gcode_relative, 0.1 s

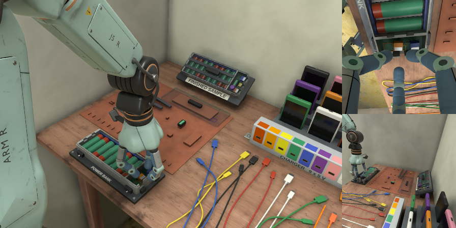R 233 -183 56, -7 -6 -100, 14 -99 5, 24, tips 0 -20 146, 18 10 147, -17 10 147. Camera -254 -161 608, 78 -12 -62, -13 -99 4

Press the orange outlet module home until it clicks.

G91 G1 X1.2 Y-1.7 Z-0.2 A0.2 B-0.6 C-8.4 S24.4
